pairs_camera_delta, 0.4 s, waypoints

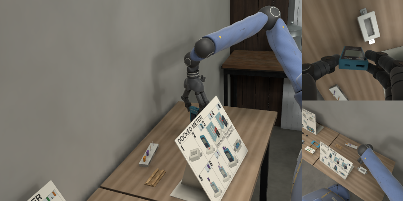R 219 47 1695, 10 91 40, 65 25 -72, 50, tips 0 -36 176, 15 36 178, -15 37 178. Base. Camera 894, -10 -91 -40

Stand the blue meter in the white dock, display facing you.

position x=+39 y=-2 z=+6 rotation rx=+3.6 ry=+31.5 rz=+13.7 grip=-15 thumb thumb_x=+0 thumb_y=+24 thumb_z=-7 index index_x=+0 index_y=-19 index_z=-5 middle middle_x=+0 middle_y=-21 middle_z=-5 | base forward=+0 left=+0 turn_left=+0.0
